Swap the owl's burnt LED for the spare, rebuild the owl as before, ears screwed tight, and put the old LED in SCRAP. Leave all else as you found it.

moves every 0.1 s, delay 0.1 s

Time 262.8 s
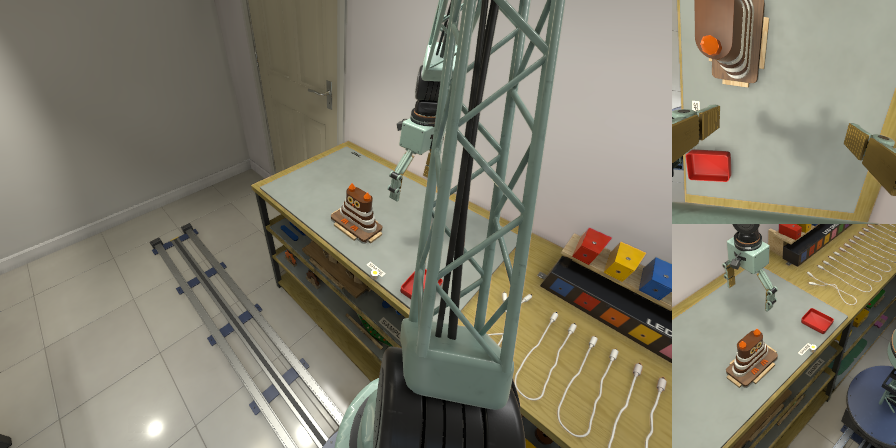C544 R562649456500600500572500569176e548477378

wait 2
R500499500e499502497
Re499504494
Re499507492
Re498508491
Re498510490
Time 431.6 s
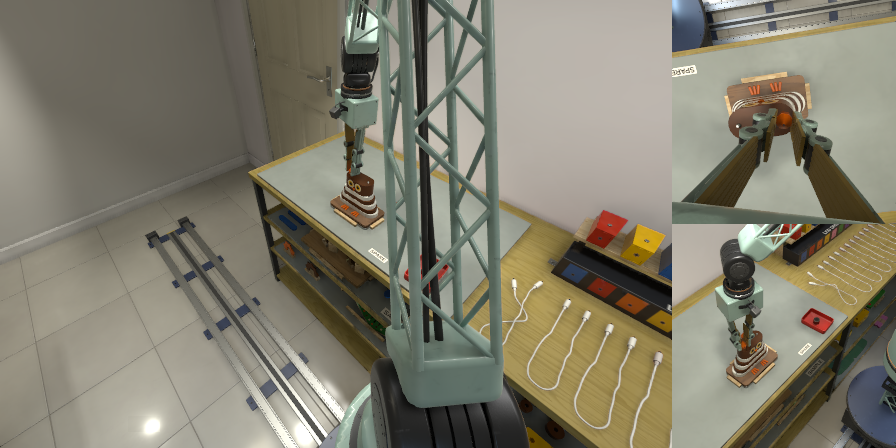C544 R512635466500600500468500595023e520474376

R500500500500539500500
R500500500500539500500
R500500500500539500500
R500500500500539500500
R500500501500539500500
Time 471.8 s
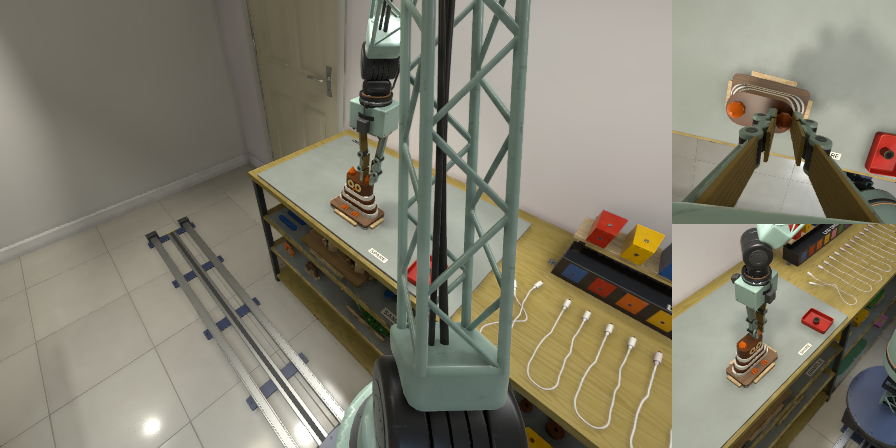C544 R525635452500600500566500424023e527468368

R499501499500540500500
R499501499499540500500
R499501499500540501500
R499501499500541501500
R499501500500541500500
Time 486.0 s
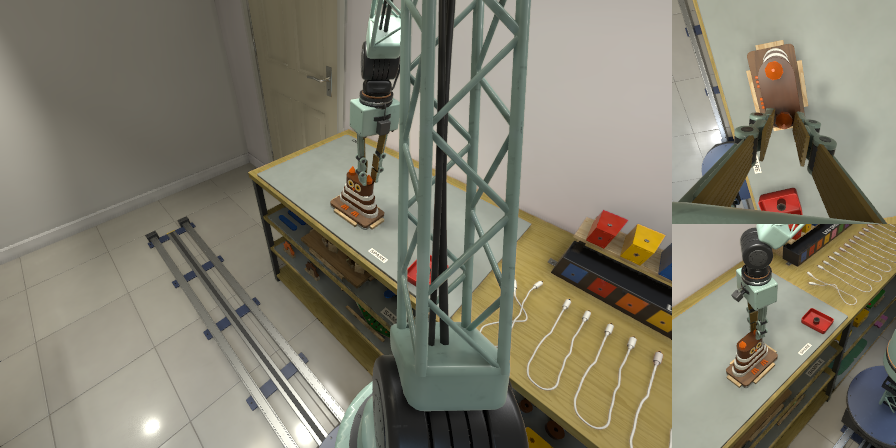C544 R525635452500600500583500556031e527468368

R500500500500461500500
R500500500500461500500
R500500500500461500500
R500500500500461500500
R500500500500461500500
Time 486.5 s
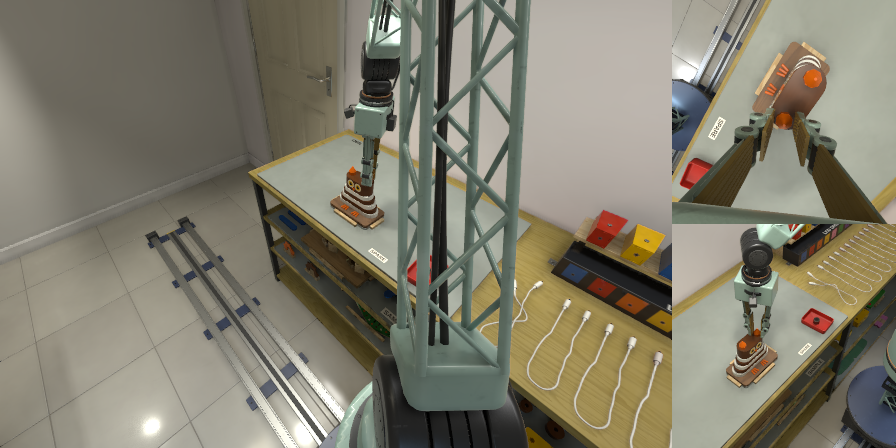C544 R525635452500600500522500598031e527468368

R500500500500461500500
R500500500500461500500
R500500500500461500500
R500500500500461500500
R500500500500460500500
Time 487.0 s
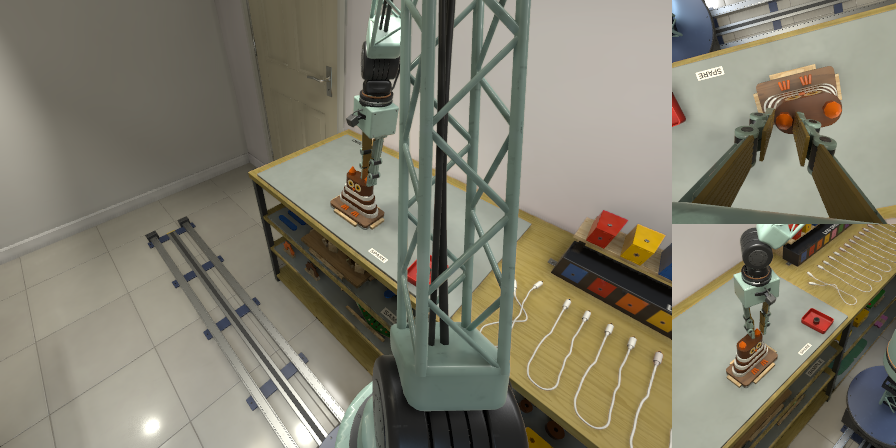C544 R525635452500600500455500589031e527468368

R500500500500461500500
R500500500500461500500
R500500500500466500500
R500500500500481500500
hold
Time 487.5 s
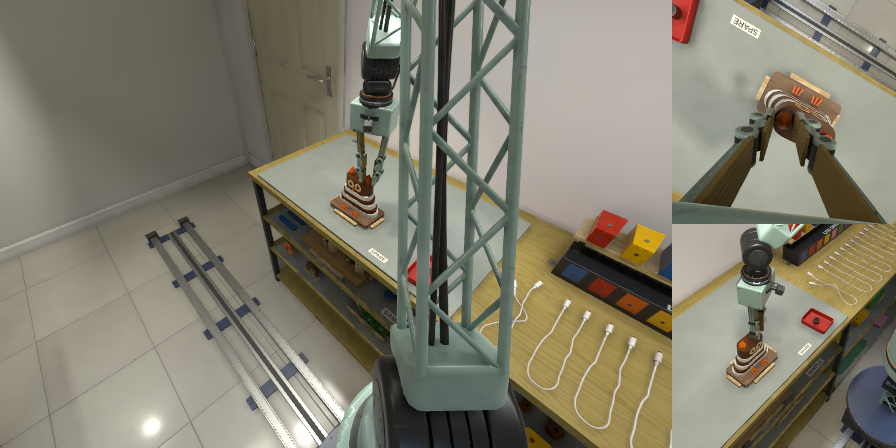C544 R525635452500600500409500541031e527468368

hold
R500500500500501500487
R500500500500500500500
hold
hold
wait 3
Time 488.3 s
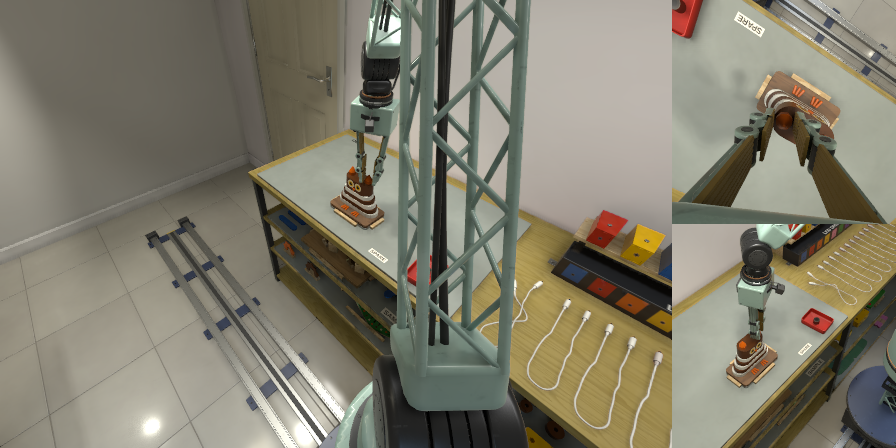C544 R525635452500600500408500539029e527468368

hold
hold
hold
R500500500500500500493
R500500500500500500504
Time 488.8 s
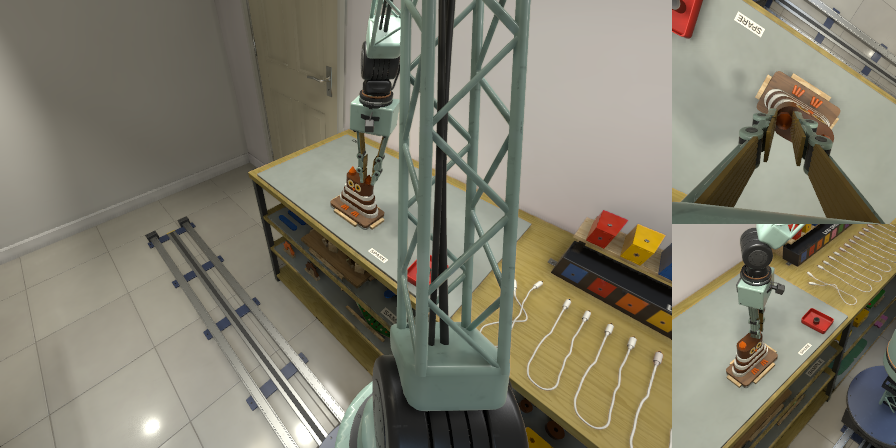C544 R525635452500600500408500539023e527468368

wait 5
R500500500500517500500
R500500500500534500500
R500500500500539500500
R500500500500539500500
R500500500500539500500
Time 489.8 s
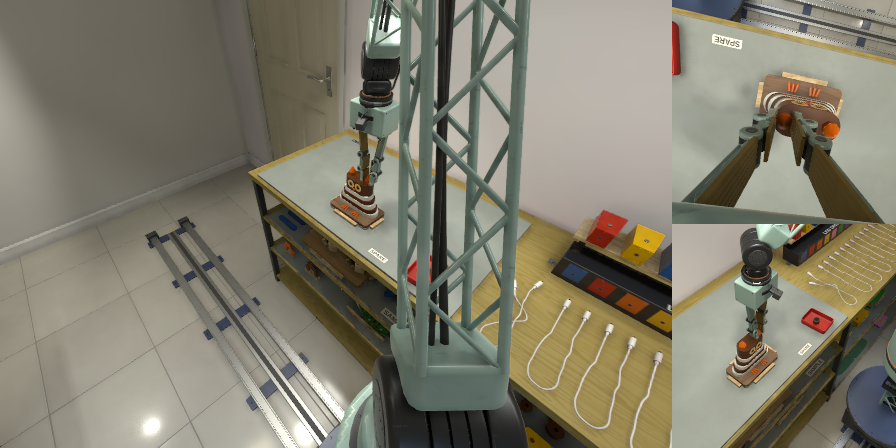C544 R525635452500600500437500578023e527468368

R500500500500538500500
R500500500500539500500
R500500500500539500500
R500500500500539500500
R500500500500539500500
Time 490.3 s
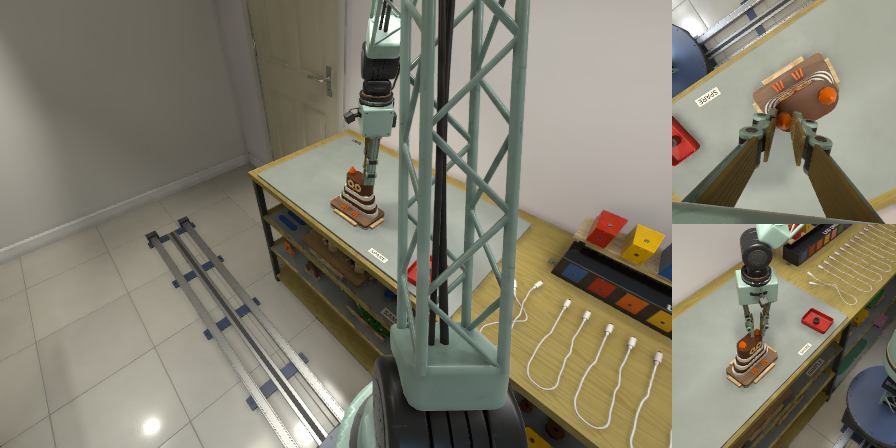C544 R525635452500600500500500600023e527468368

R500500499500538500500
R500500499500539500500
R500500499500539500500
R500500499500538500500
R500500499500539500500
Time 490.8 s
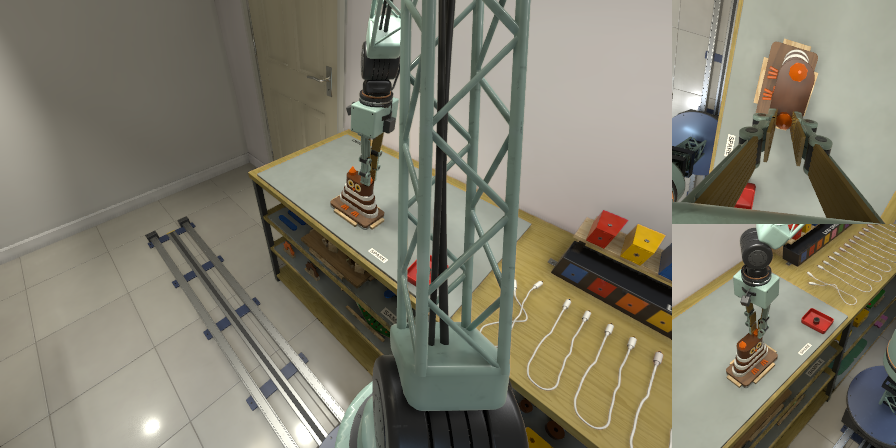C544 R525635452500600500568500573023e527468368

R500500499500539500500
R500500499500539500500
R500500499500539500500
R500500499500539500500
R500500499500539500500
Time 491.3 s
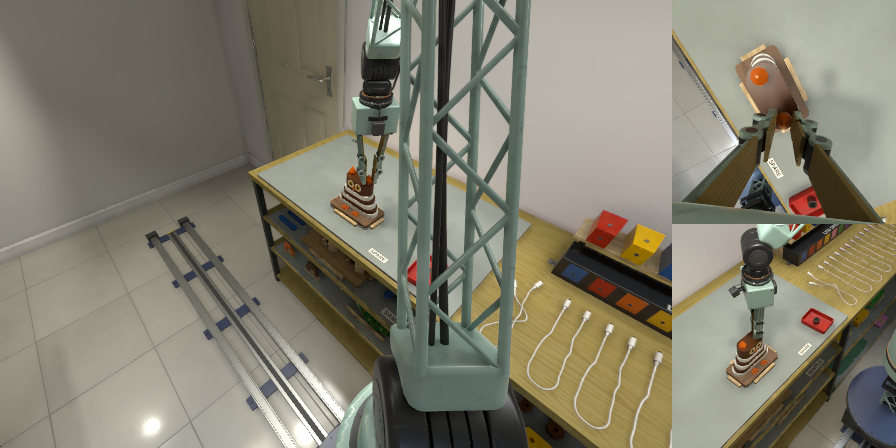C544 R525635452500600500600500499023e527468368

R500500499500539500500
R500500499500538501500
R500500499500538501500
R500500500499539500500
R500500500499539500500
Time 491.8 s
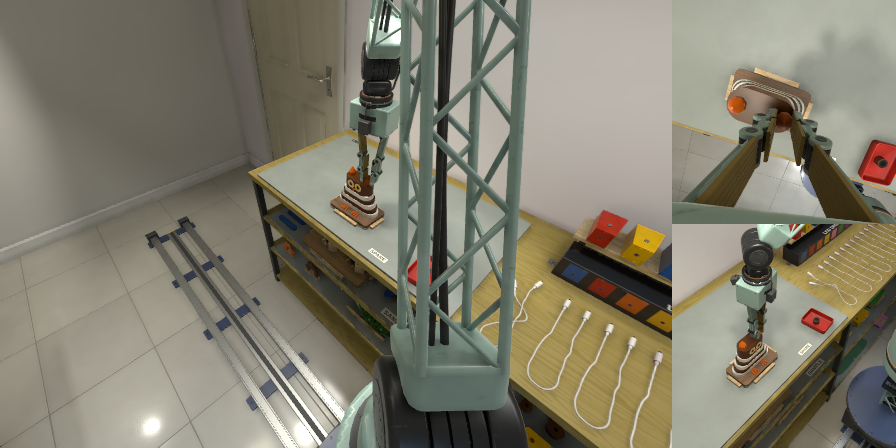C544 R525635452500600501578500437023e527468368

R500500499500539500500
R500500499501539500500
R500500499500539500500
R500500500500539501500
R500500500500538501500
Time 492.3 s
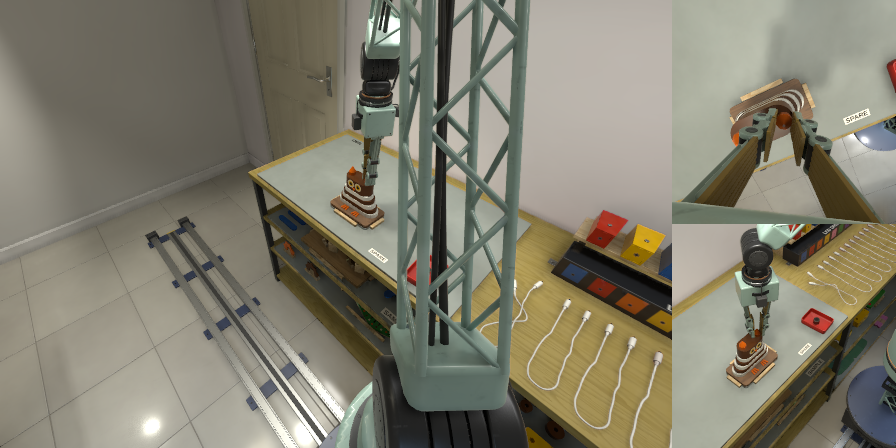C544 R525635452500600500505500400023e527468368

R500500500500539500500
R500500500500539500500
R500500500500539500500
R500500500500539500500
R500500500500538500500
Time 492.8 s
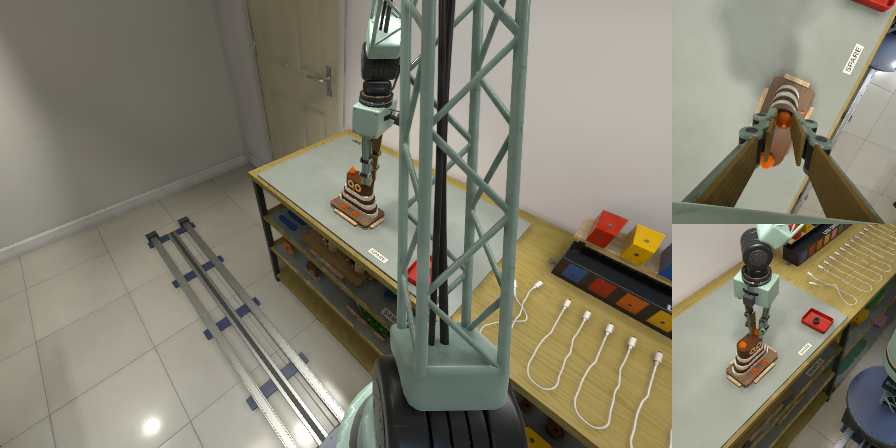C544 R525635452500600500441500419023e527468368

R500500500500538500510
R500500500500528500508
R500500500500513500500
hold
hold
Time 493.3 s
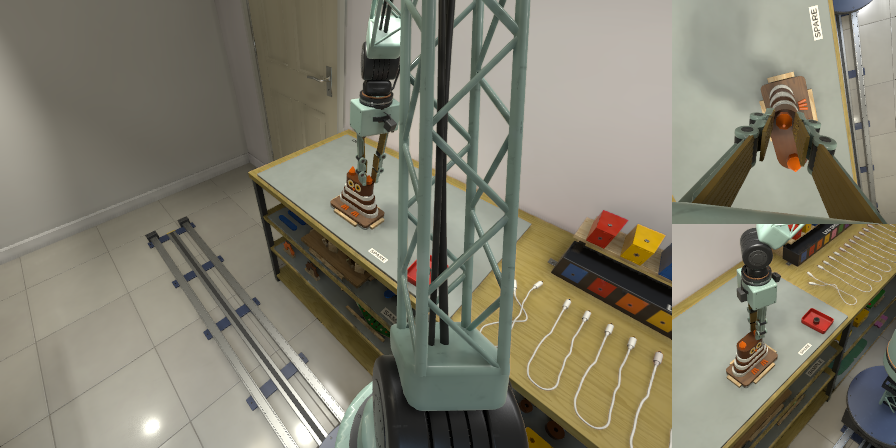C544 R525635452500600500407500464031e527468368

R500500500500488500500
R500500500500472500500
R500500500500463500500
R500500500500461500500
R500500500500461500500
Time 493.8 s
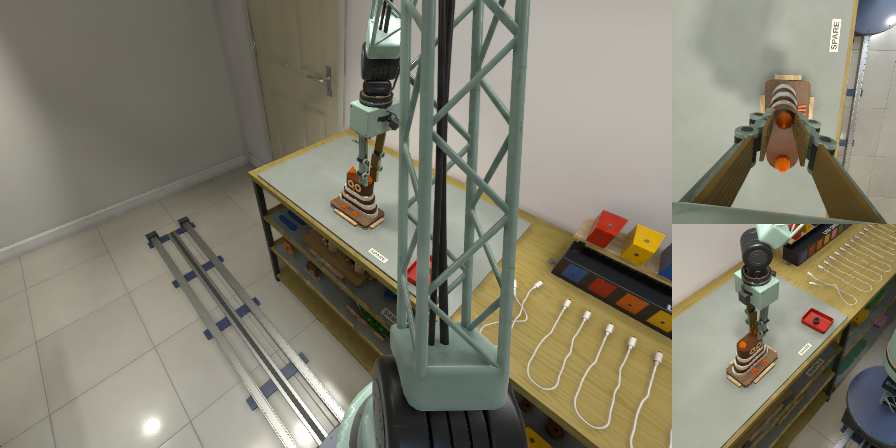C544 R525635452500600500426500433031e527468368

R500500500500461500500
R500500500500461500500
R500500500500461500500
R500500500500461500500
R500500500500461500500
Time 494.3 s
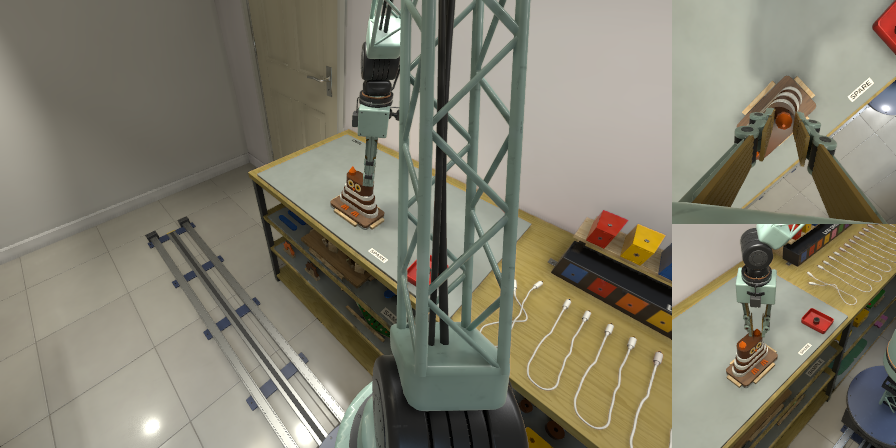C544 R525635452500600500492500400031e527468368

R500500500500461500500
R500500500500460500500
R500500500500461500500
R500500500500461500500
R500500500500461500500
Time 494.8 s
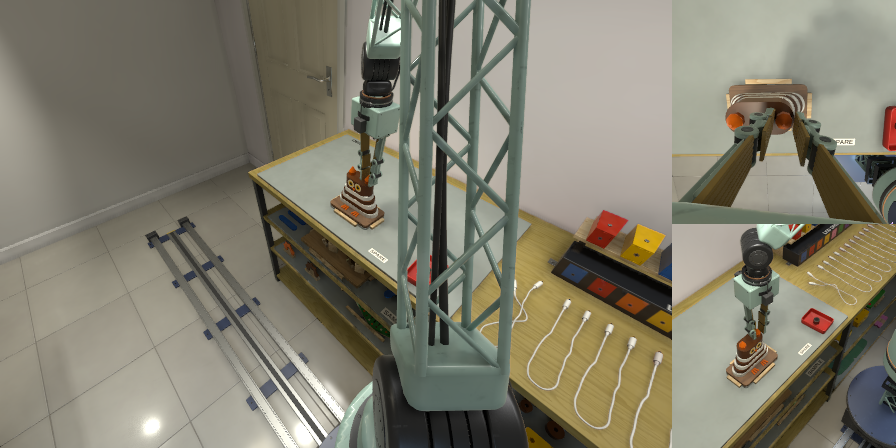C544 R525635452500600500569500427031e527468368

R500500500500461500500
R500500500500461500500
R500500500500461500500
R500500500500461500500
R500500500500461499500
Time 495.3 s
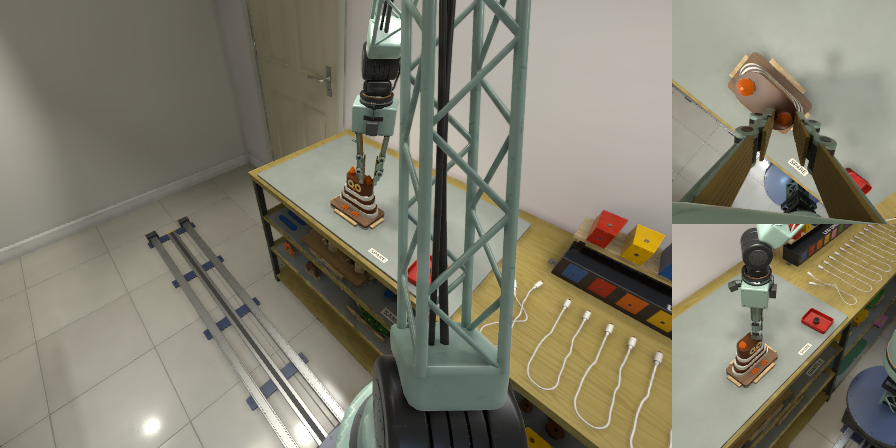C544 R525635452500600500599500487031e527468368

R500500500500461499500
R500500500500461500500
R500500500500461500500
R500500500500461500500
R500500500500461500500
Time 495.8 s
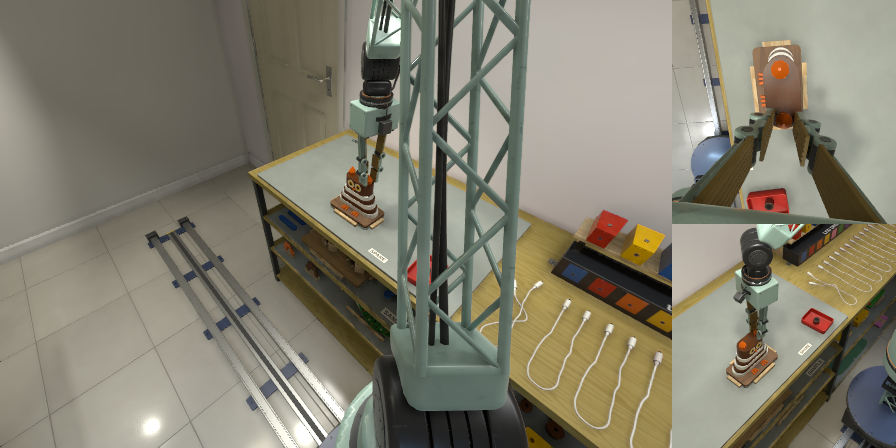C544 R525635452500600500581500559031e527468368

R500500500500461500500
R500500500500461500500
R500500500500461500500
R500500500500461500500
R500500500500461500500
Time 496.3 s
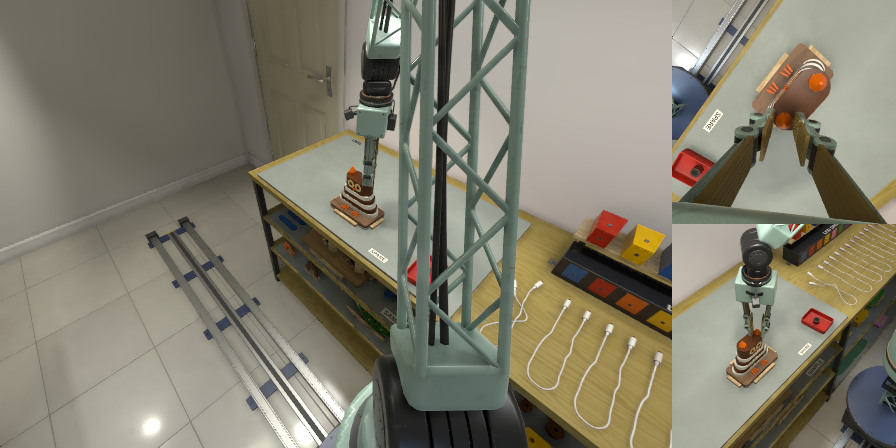C544 R525635452500600500510500599031e527468368

R500500500500461500500
R500500500500461500500
R500500500500461500500
R500500500500460500500
R500500500500460500500
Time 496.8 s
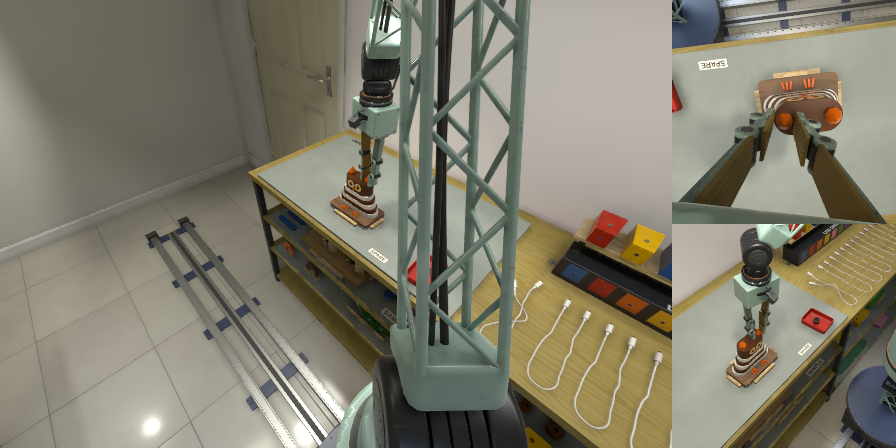C544 R525635452500600500445500584031e527468368

R500500500500461500500
R500500500500466500500
R500500500500481500500
hold
hold
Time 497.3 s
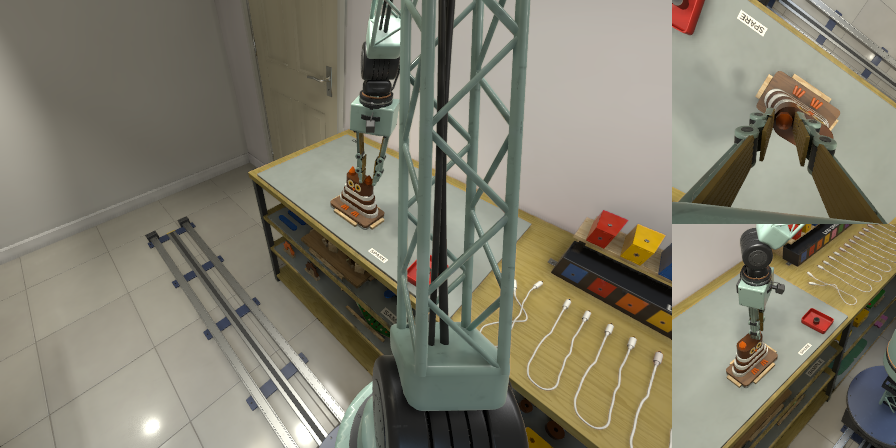C544 R525635452500600500406500535031e527468368

R500500500500500500487
hold
hold
hold
hold
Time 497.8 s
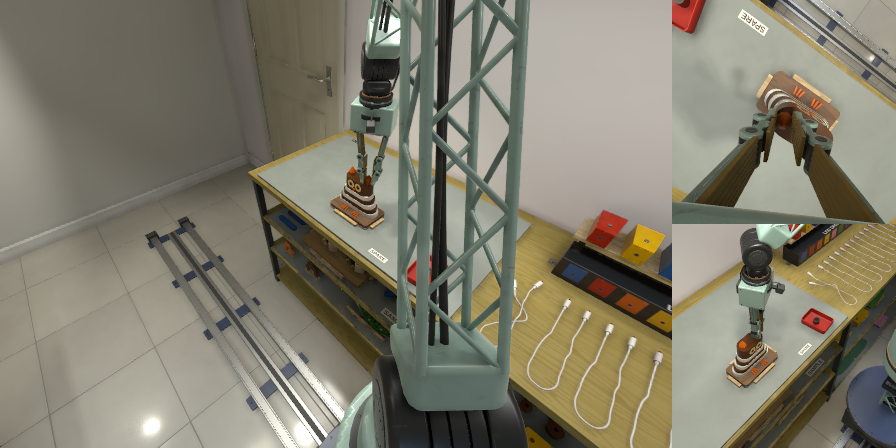C544 R525635452500600500406500535023e527468368

R500500500500500500493
R500500500500500500504
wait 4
R500500500500517500500
R500500500500534500500
R500500500500539500500
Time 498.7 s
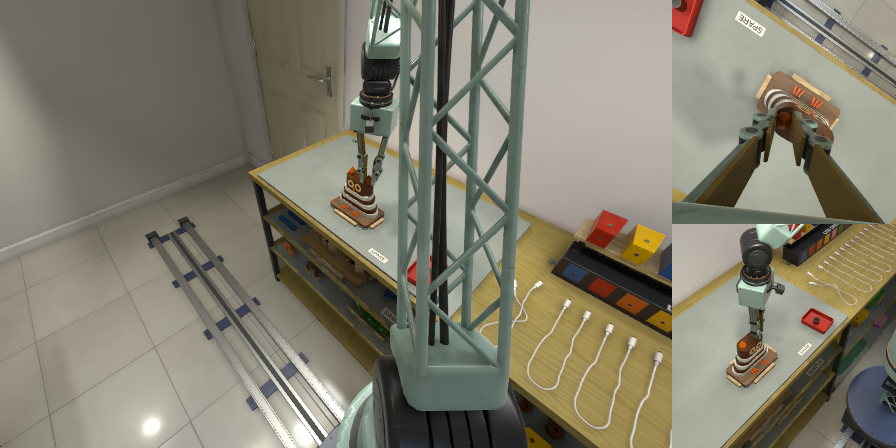C544 R525635452500600500414500551023e527468368

R500500500500539500500
R500500500500539500500
R500500500500539500500
R500500500500539500500
R500500500500539500500
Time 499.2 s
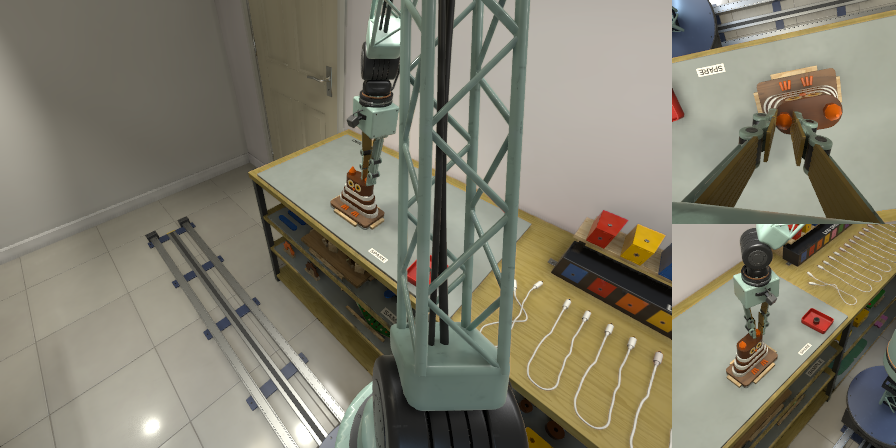C544 R525635452500600500465500594023e527468368

R500500500500539500500
R500500500500539500500
R500500500500539500500
R500500500500539500500
R500500499500539500500
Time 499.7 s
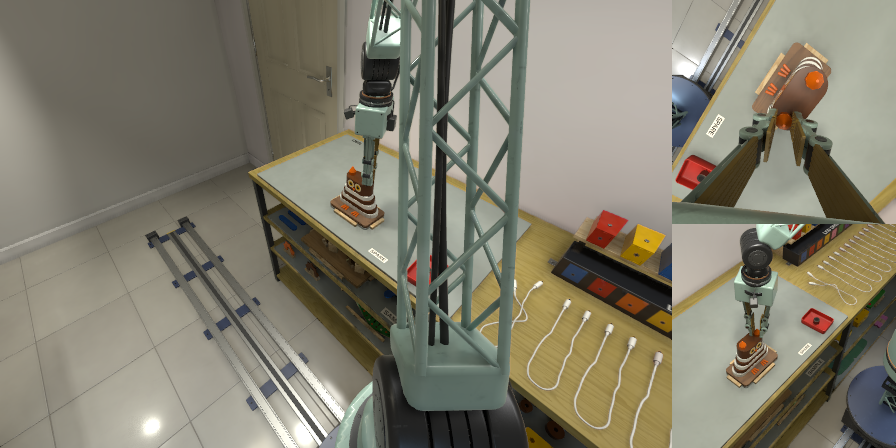C544 R525635452500600500546500589023e527468368

R500500499500539500500
R500500499500538500500
R500500499500539500500
R500500499500539500500
R500500499500539500500
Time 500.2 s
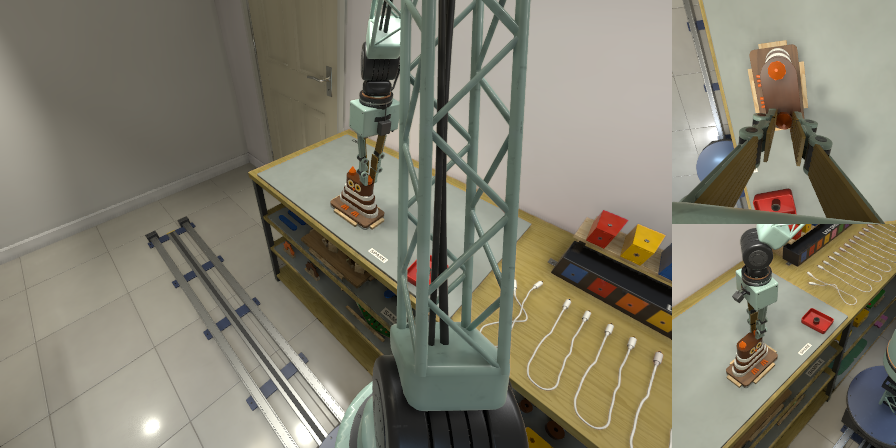C544 R525635452500600500592500540023e527468368

R500500499500539500500
R500500499500539500500
R500500499500538500500
R500500499500539500500
R500500499500539501500
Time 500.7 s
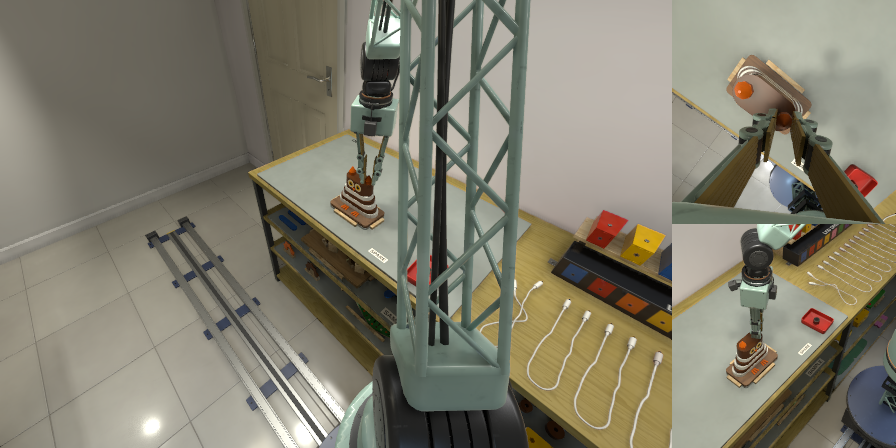C544 R525635452500600500591500460023e527468368

R500500499500539501500
R500500500500538500500
R500500500499539500500
R500500500500539501500
R500500500500539501500
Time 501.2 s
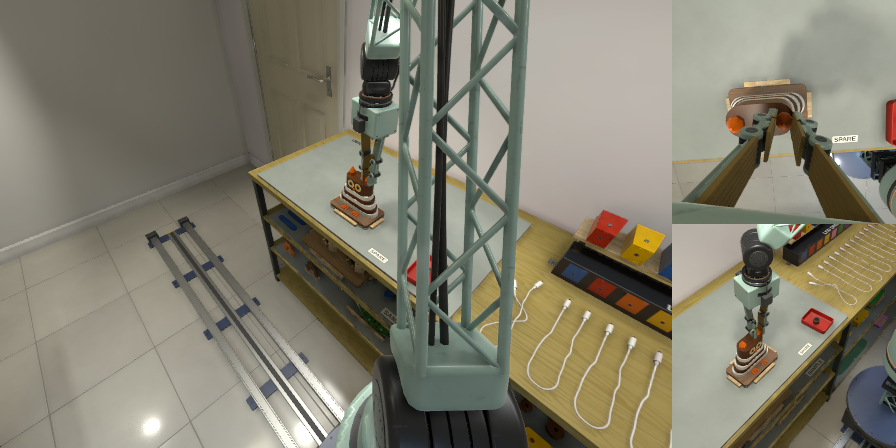C544 R525635452500600500538500408023e527468368

R500500499500538500500
R500500500500538500500
R500500500500539500500
R500500500500539500500
R500500500500539500500
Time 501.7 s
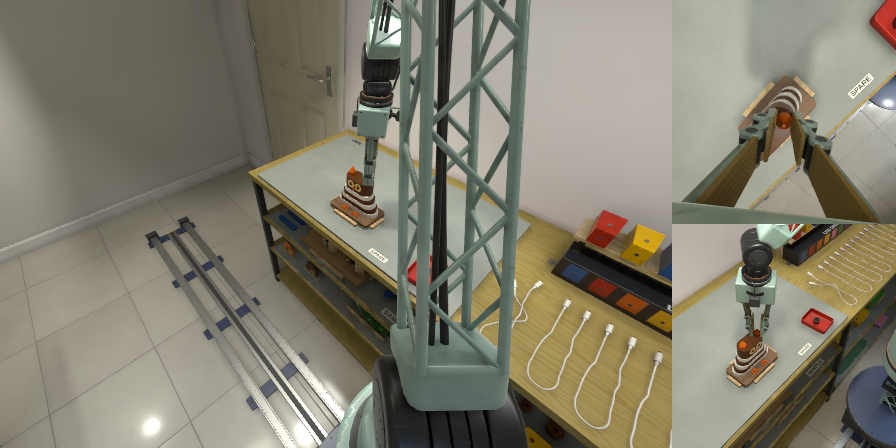C544 R525635452500600500465500406023e527468368

R500500500500539500500
R500500500500539500500
R500500500500539500510
R500500500500528500508
R500500500500512500500
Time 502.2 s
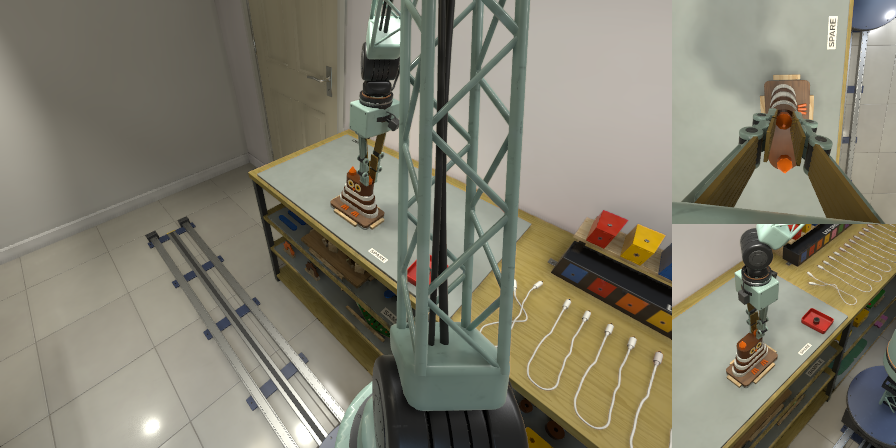C544 R525635452500600500414500449023e527468368

hold
hold
R500500500500489500500
R500500500500472500500
R500500500500462500500
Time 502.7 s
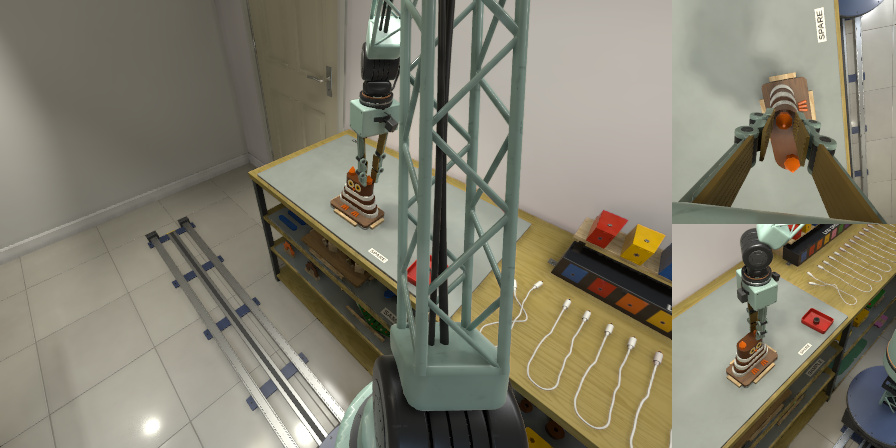C544 R525635452500600500412500453031e527468368

R500500500500460500500
R500500500500460500500
R500500500500460500500
R500500500500460500500
R500500500500460500500
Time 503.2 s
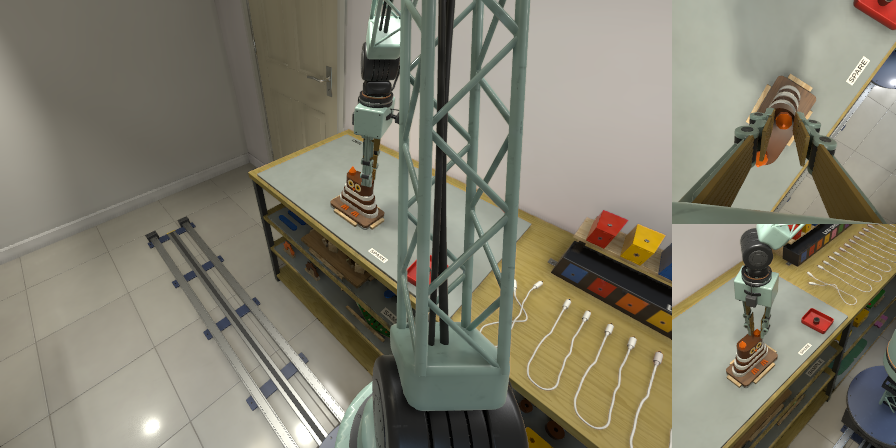C544 R525635452500600500468500405031e527468368

R500500500500460500500
R500500500500460500500
R500500500500466500500
R500500500500481500500
hold
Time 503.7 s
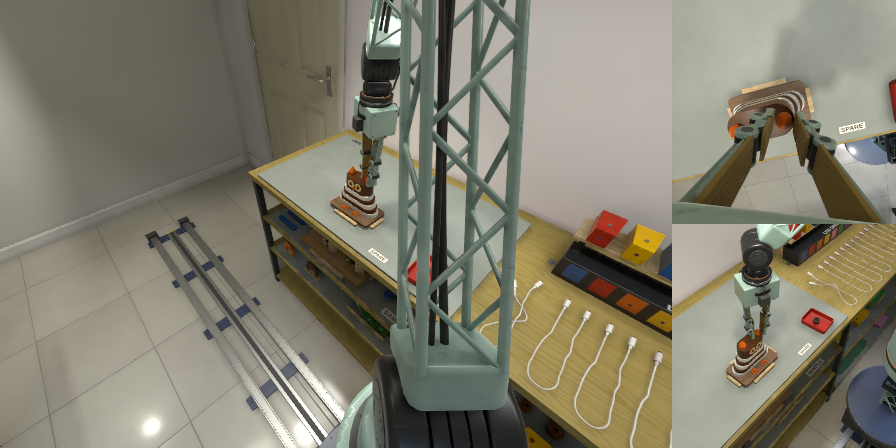C544 R525635452500600500541500409031e527468368

hold
R500500500500501500479
hold
R500500500500500500500
hold
